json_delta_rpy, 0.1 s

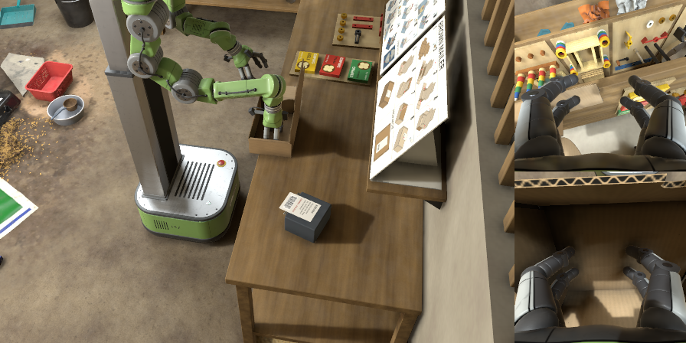R 479 -188 817, 1 1 -100, -1 100 1, 72, tips 19 -44 147, 18 44 146, -18 44 147, -18 -43 146. L 356 132 846, 56 11 -82, 15 96 23, 72, tips 18 48 147, 18 -40 145, -18 -40 145, -18 41 146. Base. Camera 760 -1583 2286, -16 63 -76, 98 20 -4

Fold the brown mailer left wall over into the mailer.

{"left": {"position": {"x": -5.3, "y": 1.2, "z": -12.4}, "rotation": {"roll": -0.9, "pitch": -2.2, "yaw": 5.2}, "grip": 0.56, "thumb": {"thumb_x": 0.0, "thumb_y": -2.1, "thumb_z": -1.9}}}
